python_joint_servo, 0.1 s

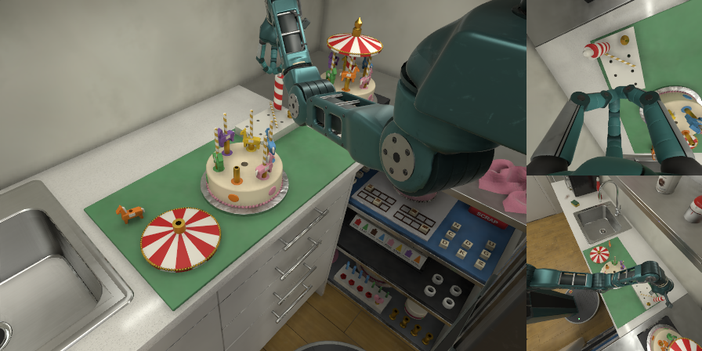R joints 26 66 69 -14 -88 -163, 640 -304 220, 13 -7 -99, -67 73 -14, 0, tips 0 -2 148, 7 4 151, -8 5 150. Torso joints 666. Base. Camera -10 409 654, 52 -54 -66, -71 -70 2
arm.servo_j([0.452, 1.144, 1.199, -0.248, -1.532, -2.845])
arm.gripper.move(0.000)
arm.move_thumb(0.000, -0.002, 0.148)
arm.move_index(0.007, 0.004, 0.151)
arm.move_middle(-0.008, 0.005, 0.150)
torso.move(0.666)
base.move(0.000, 0.000, 0.000)

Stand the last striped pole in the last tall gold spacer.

arm.servo_j([0.443, 1.076, 1.407, -0.274, -1.640, -2.824])
arm.move_thumb(0.000, -0.004, 0.152)
arm.move_index(0.005, 0.003, 0.152)
arm.move_middle(-0.007, 0.004, 0.152)
